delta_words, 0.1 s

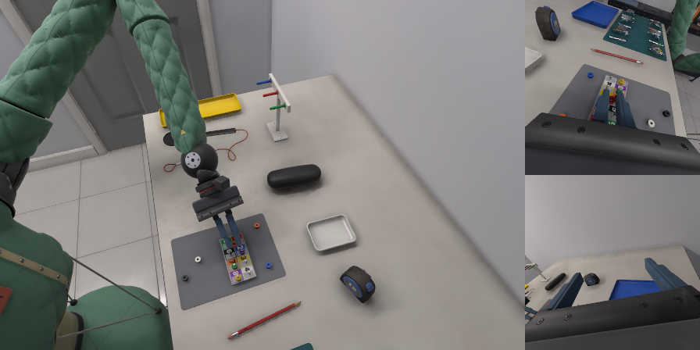R 137 475 -100, 73 15 67, 66 11 -74, 110. L -77 658 302, 38 53 -76, -89 0 -45, 13. Camera 710, -1 80 60, 100 1 0

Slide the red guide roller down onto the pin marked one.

R away 1 tipaway 0 L right 8 down 4 away 20 tipaway 0 close 13
